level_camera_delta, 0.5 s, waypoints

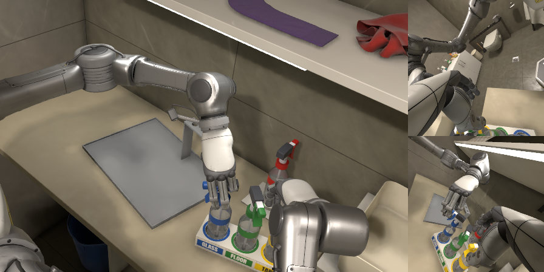R 219 663 576, -4 96 29, -14 -29 95, 49, tips 13 18 134, 25 83 135, 7 83 135, -11 44 71. L 103 696 663, 23 97 3, -11 -1 99, 49, tips 13 -18 134, 26 -83 135, 7 -83 136, -11 -43 71. Base. Camera 976, 6 63 78, 99 -10 0

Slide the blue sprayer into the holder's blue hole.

R500501500500500501499t500500500i500500500m500500500r500500499 L478522426499501499501t500500500i500500500m500500500r500500500 B501500500
